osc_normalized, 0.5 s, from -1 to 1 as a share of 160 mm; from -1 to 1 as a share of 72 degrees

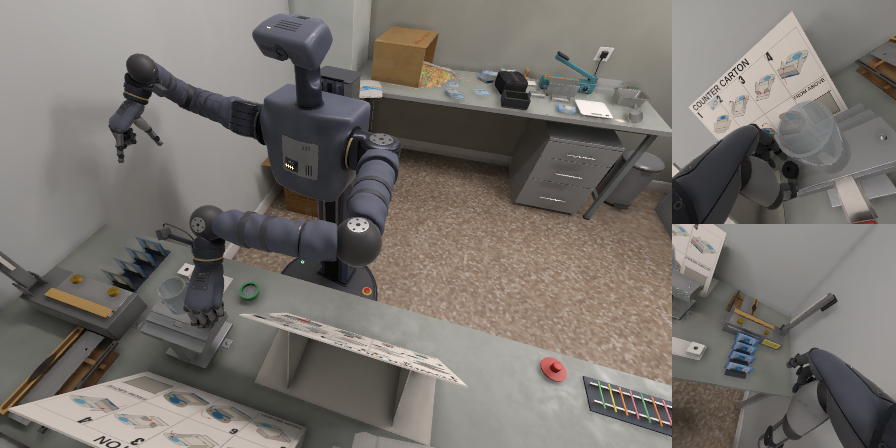R 331 -417 311, 1 1 -100, 98 -18 0, 71, tips 15 -12 123, 16 105 124, 6 43 75, -10 40 66, -22 39 60. L 583 42 158, 0 1 -100, -93 -37 0, 18, tips 16 -24 124, 15 -71 125, 6 -44 74, -10 -40 66, -21 -39 60. Base. Camera 752 461 811, -62 -33 -72, -48 88 0

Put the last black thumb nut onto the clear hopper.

[0.420, 0.417, -0.292, 0.000, 0.000, 0.000, 0.33, 0.001, 0.135, 0.006, -0.001, -0.134, 0.006, 0.000, 0.000, 0.000, 0.000, 0.000, 0.000, 0.000, 0.000, 0.000, -0.411, 0.250, 0.389, -0.002, 0.003, -0.065, 0.62, 0.000, 0.000, 0.000, 0.000, 0.000, 0.000, 0.000, 0.000, 0.000, 0.000, 0.000, 0.000, 0.000, 0.000, 0.000, 0.000, 0.000, 0.000]
